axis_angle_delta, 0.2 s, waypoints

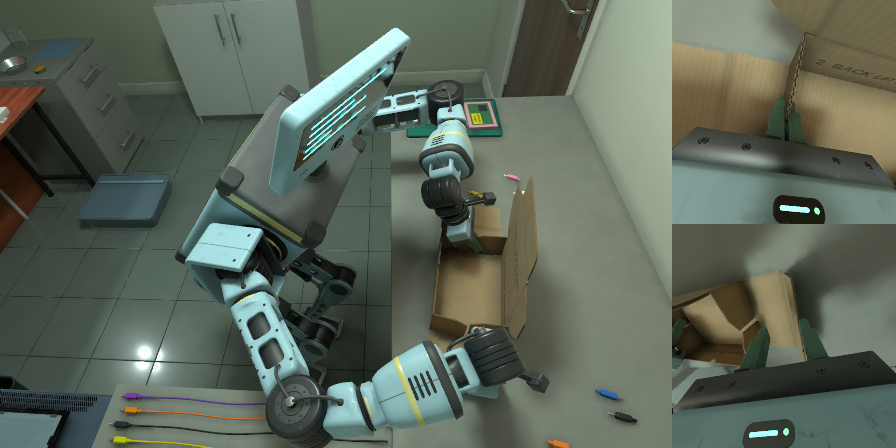R 582 -271 89, -2 32 -95, 10 -94 -32, 42. L 549 70 30, 51 4 -86, 9 -100 0, 2. Base. Camera 503 -646 927, -28 59 -76, 94 33 -9

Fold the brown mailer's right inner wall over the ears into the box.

right position: -0.3 2.7 0.0; rotation: 0.98 0.18 0.05 9.3; gripper: 4.2
left position: 0.4 -0.2 -1.3; rotation: 0.22 -0.95 0.21 2.8; gripper: 0.0
base: 0.0 0.0 0.0
